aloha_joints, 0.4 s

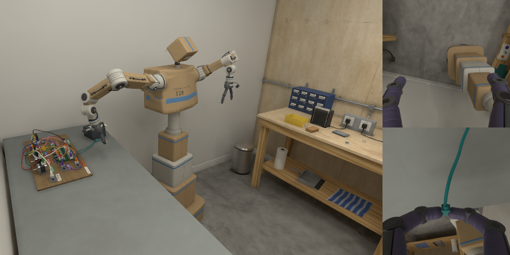R joints -30 110 -106 89 58 35 -46, -46 -604 110, 7 31 -95, -88 47 9, 6, tips 0 -13 130, 0 10 131. L joints 130 40 -104 124 -84 32 -99, 313 262 295, 0 0 -100, 0 -100 0, 126, tips 0 75 146, 0 -74 147. Torso joints 633. Base. Camera 1184 -1415 814, -54 75 -38, 80 60 6
[2.267, 0.704, -1.817, 2.159, -1.460, 0.552, -1.720, 1.00, 0.000, 0.075, 0.146, 0.000, -0.074, 0.147, -0.531, 1.925, -1.857, 1.556, 1.016, 0.606, -0.797, 0.05, 0.000, -0.013, 0.130, 0.000, 0.010, 0.131, 0.633, 0.000, 0.000, 0.000]

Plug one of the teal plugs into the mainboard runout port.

[2.267, 0.706, -1.819, 2.157, -1.461, 0.551, -1.723, 1.00, 0.000, 0.075, 0.146, 0.000, -0.074, 0.147, -0.404, 1.649, -1.709, 1.178, 1.013, 0.849, -0.778, 0.00, 0.000, 0.003, 0.119, 0.000, -0.015, 0.111, 0.632, 0.000, 0.000, 0.000]
